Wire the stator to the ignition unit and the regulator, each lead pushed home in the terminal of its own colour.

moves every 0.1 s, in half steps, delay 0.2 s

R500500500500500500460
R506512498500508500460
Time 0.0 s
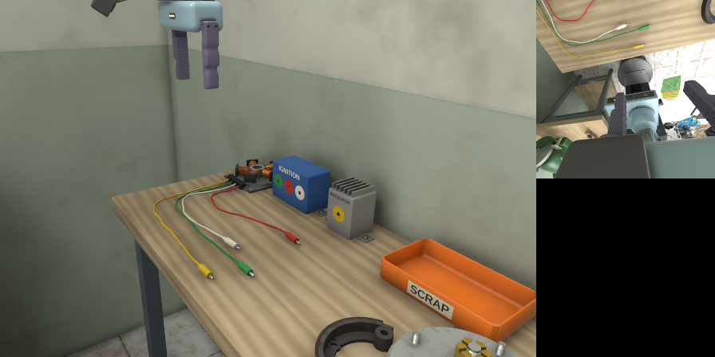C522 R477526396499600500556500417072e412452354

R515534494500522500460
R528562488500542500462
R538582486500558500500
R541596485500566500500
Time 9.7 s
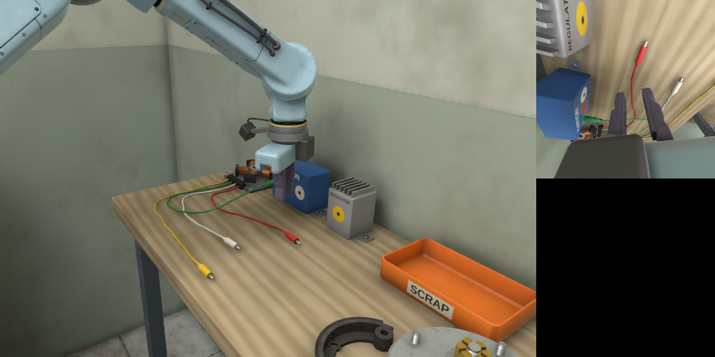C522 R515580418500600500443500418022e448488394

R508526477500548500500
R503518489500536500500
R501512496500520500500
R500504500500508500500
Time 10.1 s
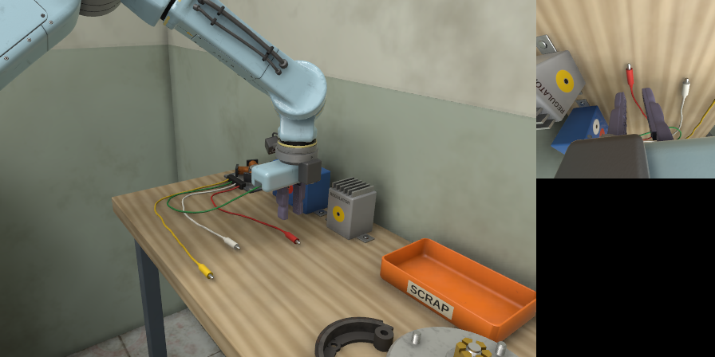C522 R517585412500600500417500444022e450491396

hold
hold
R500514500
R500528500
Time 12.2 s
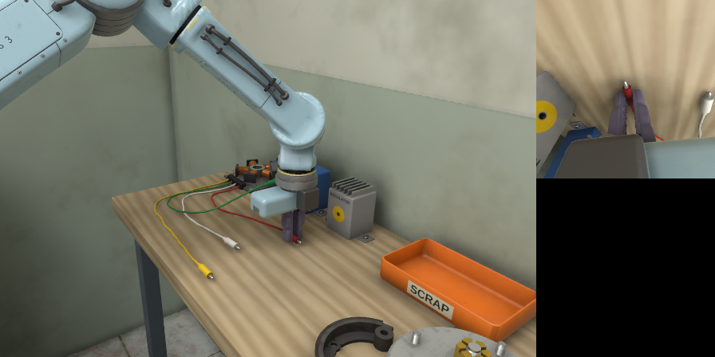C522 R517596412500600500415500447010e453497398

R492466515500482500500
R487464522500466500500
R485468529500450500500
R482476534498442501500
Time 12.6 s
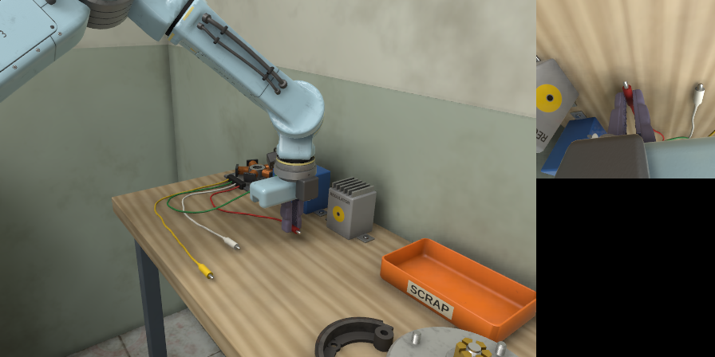C522 R516590414500600500420500440010e450493397

R479482539498440501500
R478490543500438500500
R480494543500438500500
R482496542500440500500
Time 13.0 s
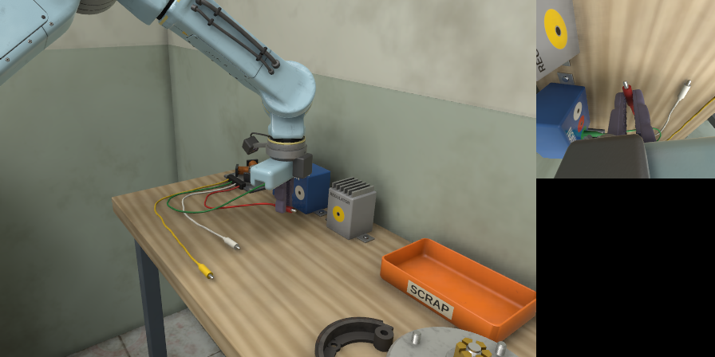C522 R512585422500600500454500411010e448490396

R481500546500440500500
R484504548500440500500
R485508545500440500500
R491510542500440500500
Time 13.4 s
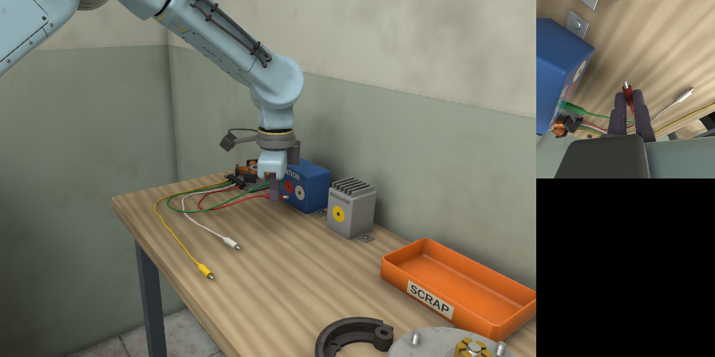C522 R508584431500600500498500400010e449490397

R496512538500440500500
R501510529500446500500
R507508517500458500500
R506506507500474500500
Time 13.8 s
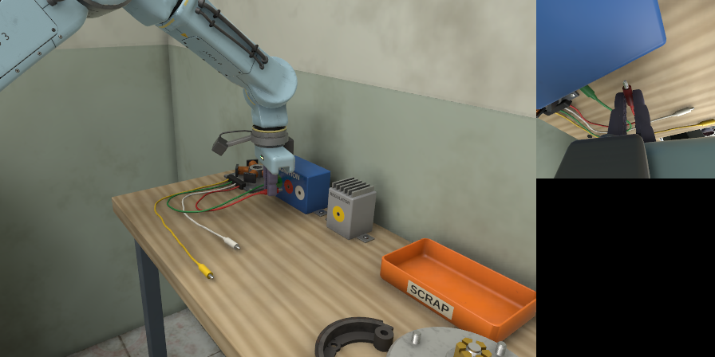C522 R506586440500600500542500409010e451494397

hold
R500498500500498500500
hold
hold
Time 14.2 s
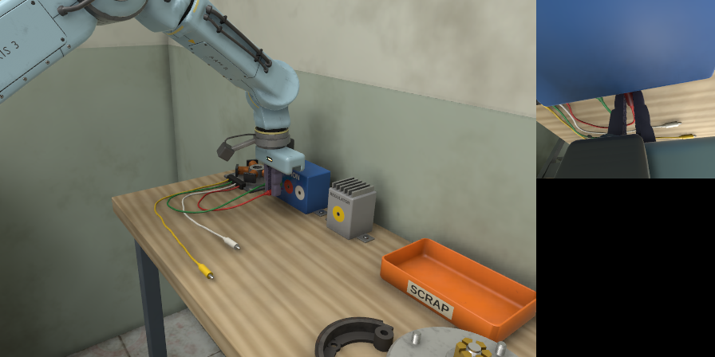C522 R507587441500600500556500417010e453495397

R508500506
R514500513
R516500512
R515500510
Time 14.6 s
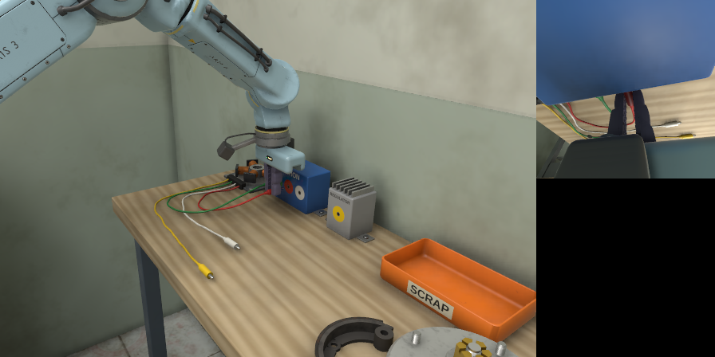C522 R508587442500600500556500417010e454497398

R515500508
R515500508
R515500510
R518500512
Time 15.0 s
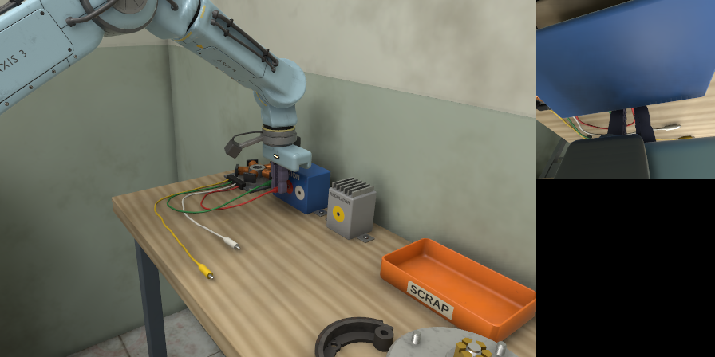C522 R511587444499600499556500417010e455500399

R518500512
hold
R510500508
hold
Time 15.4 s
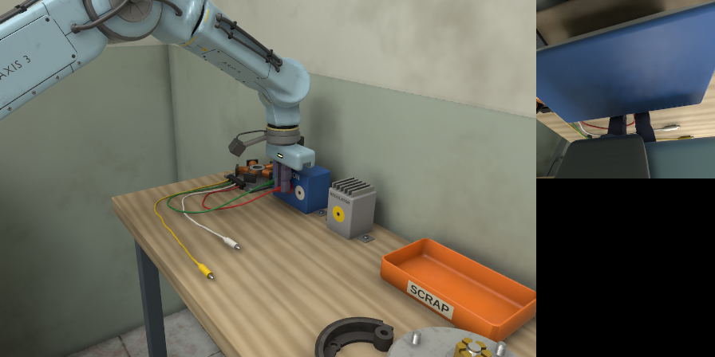C522 R512587445499600499556500417010e456502399

hold
R505500503
R498500499
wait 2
R498500499500500500511
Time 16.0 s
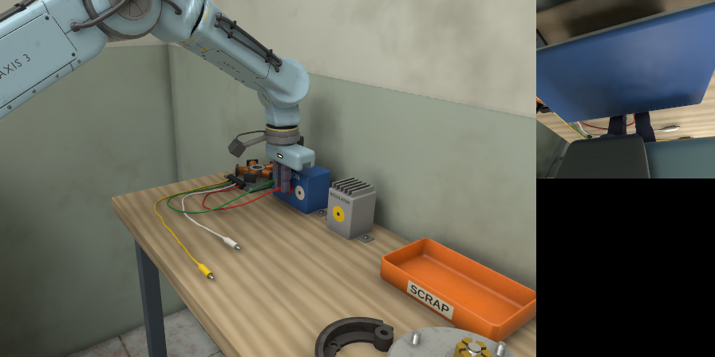C522 R512587445500600500556500417010e456500399

hold
hold
hold
R500498500
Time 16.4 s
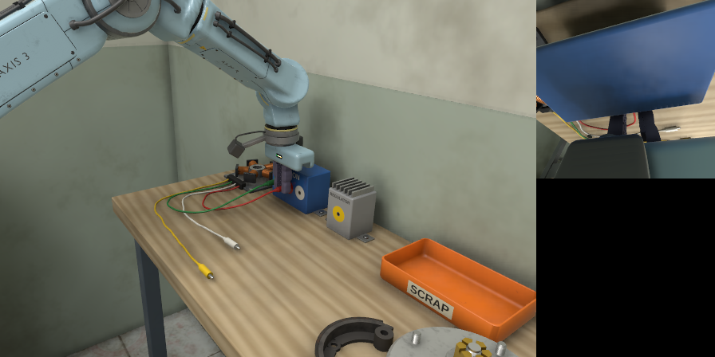C522 R512587445500600500556500417021e455500399

R497484503
R492468502500502500500
R478456489500514500500e470462496
R469454471500528500500
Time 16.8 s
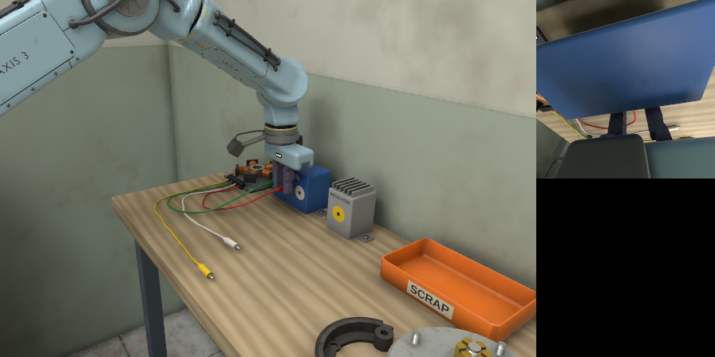C522 R511585445500600500556500417021e454498398

R462464452500544500500
R465480439500558500500
R465492433500564500500
R467498430500564500500
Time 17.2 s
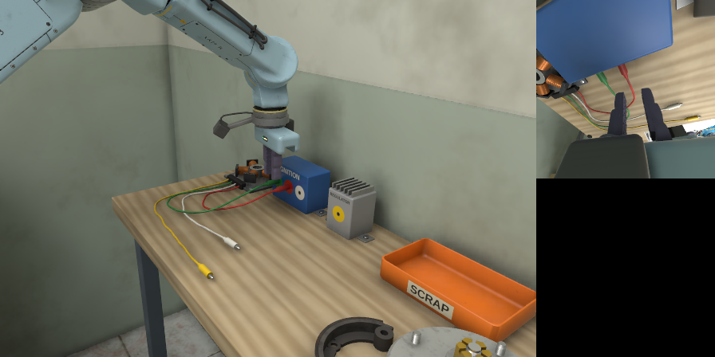C522 R505577437500600500534500406021e445486395

R469504430500564500500
R471510431500564500500
R472516433500564500500
R474522434500564500500
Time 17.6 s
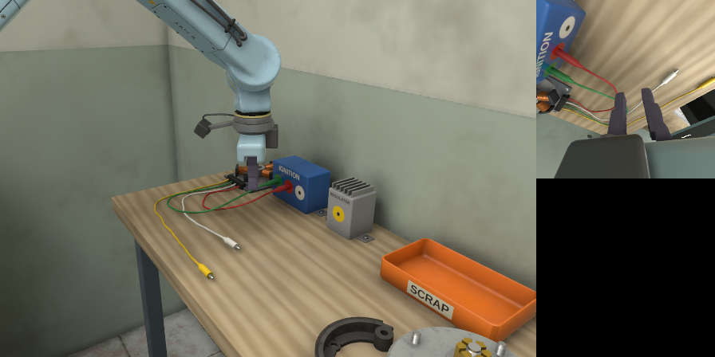C522 R498577422500600500485500401021e438478391

R477528444500564500500
R482532457501562502500
R491528473501552502500
R497520490500536500500
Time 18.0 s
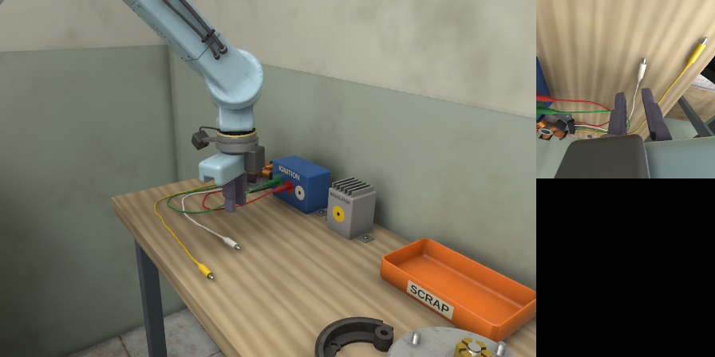C522 R492582409500600500441500420021e435476391

R498512499500518500500
hold
hold
hold
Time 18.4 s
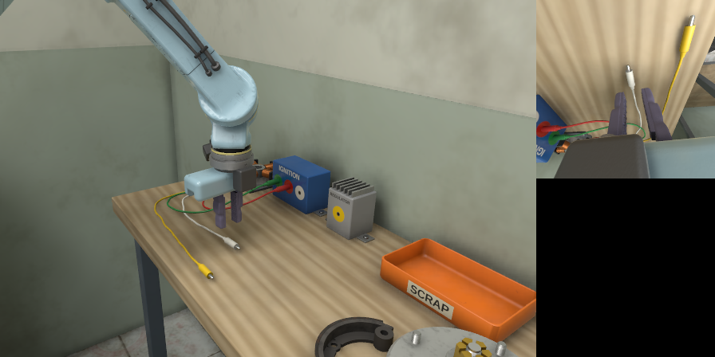C522 R491586407500600500424500435021e435477393

hold
hold
R501512498
R501526498
R499538498
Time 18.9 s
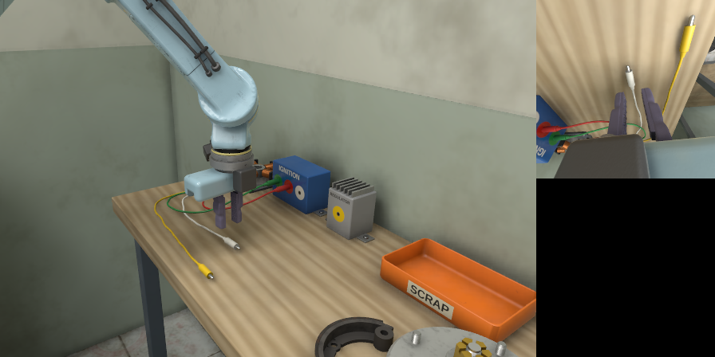C522 R491586407500600500424500435021e436478393

R498542501
R500532500
R500520500
R500508500
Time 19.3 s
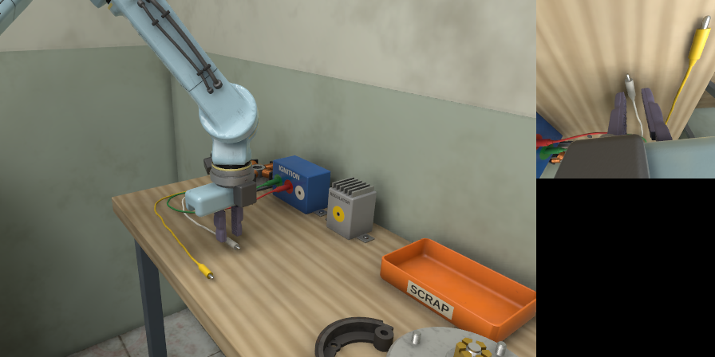C522 R491594407500600500424500435021e439482395

R500504500
hold
hold
R500500500500500500479
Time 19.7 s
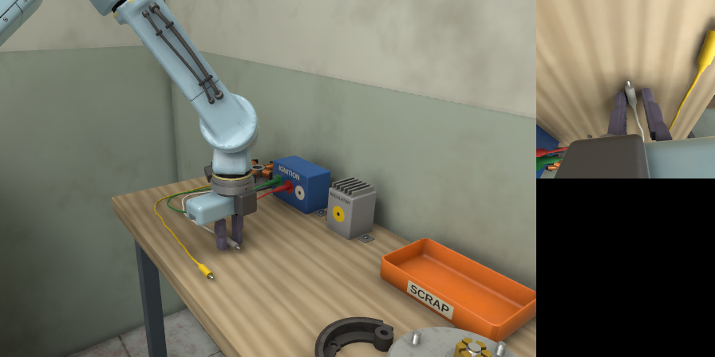C522 R491596407500600500424500435021e440483395

hold
hold
hold
hold
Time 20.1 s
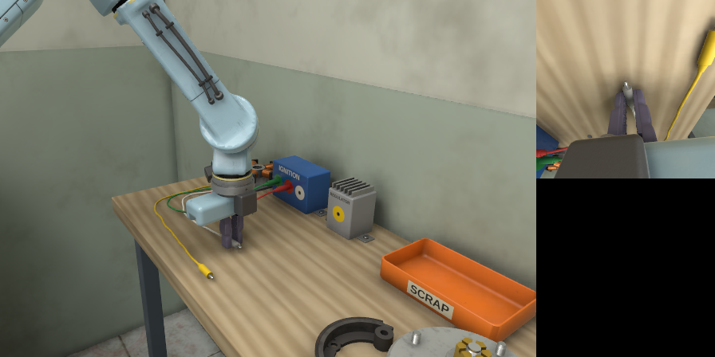C522 R491596407500600500424500435010e440483395

hold
R500496500
R500486500
R501474504
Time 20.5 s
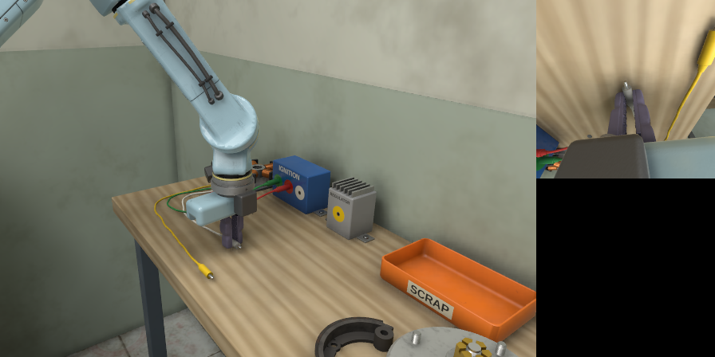C522 R491596407500600500424500435010e440482395

R505460511500488500500
R510452520498472501500
R519458532498454501500
R525470545500442500500
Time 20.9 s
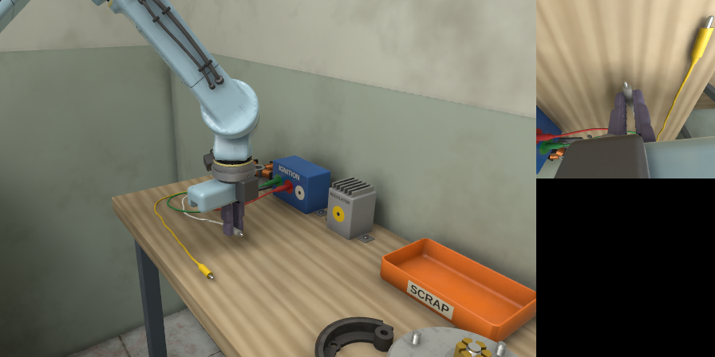C522 R492588409500600500431500428010e437479393

R529484548500436500500
R532492549500434500500
R534500551500436500500
R536506548500436500500
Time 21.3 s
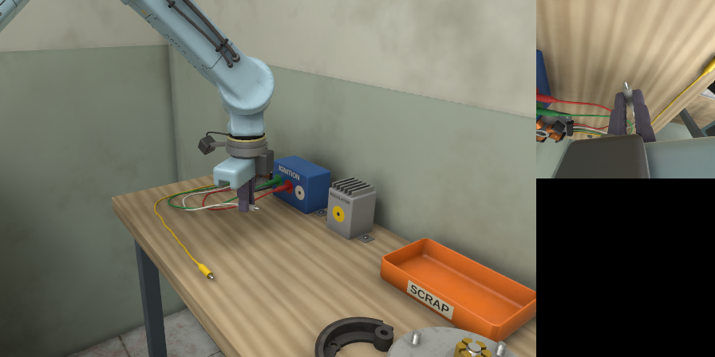C522 R499583419500600500471500404010e441481393

R537510546500436500500
R538514542500436500500
R537514538500436500500
R535512530500438500500
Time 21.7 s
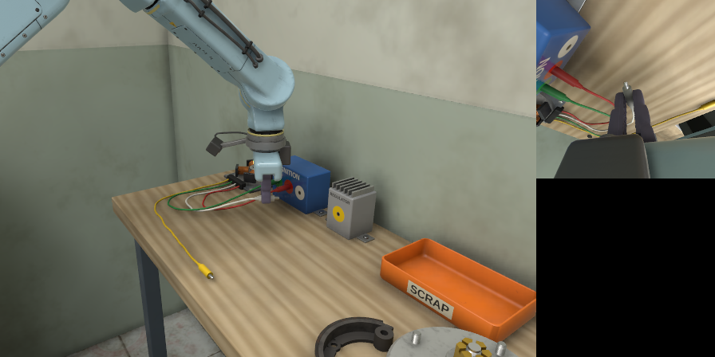C522 R506585429500600499519500402010e450488394

R524508520501450498500
R515504510501464498500
R505500505500480500500
R502502501
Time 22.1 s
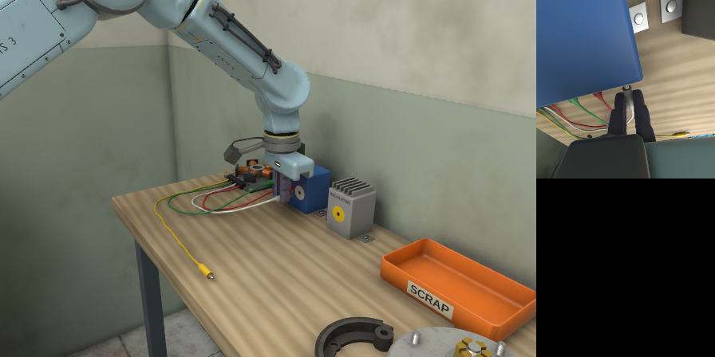C522 R512587434501600500554500416010e456494393

hold
hold
R507500504
R513500511
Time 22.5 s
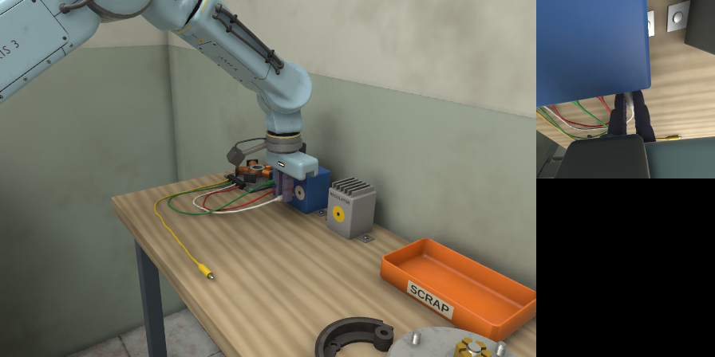C522 R512587434500600500557500418010e456494393

R515502510
R515500508
R515500508
R515500510
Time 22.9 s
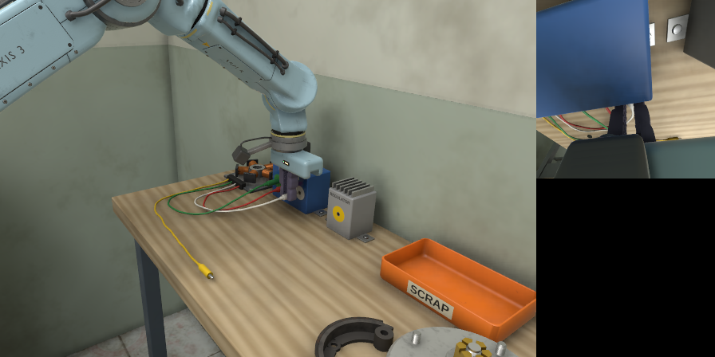C522 R515587436500600500557500418010e458497394

R515500510
R515500510
R513500509
hold
